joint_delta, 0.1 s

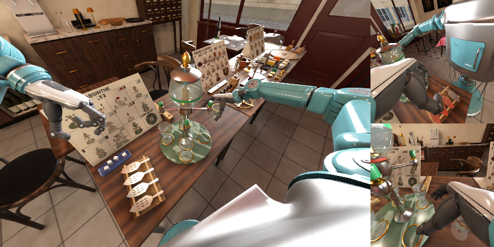R joints 65 75 -75 84 137 -43 -15, 506 -358 140, -14 66 -74, 99 15 -5, 86, tips 15 -4 124, 24 97 125, 6 97 125. L joints 81 20 -45 78 113 -115 -25, 420 105 327, -46 13 -88, 26 97 1, 34, tips 15 -13 111, 16 -81 111, 6 -43 74. Torso joints 280. Base. Camera 149 -36 574, 60 -30 -74, -45 -89 0

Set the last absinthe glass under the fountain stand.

R512508513453478518540501t500500500i500500500m499500500 L500500500499500500500500t500500500i500500500m500500500 B500500500
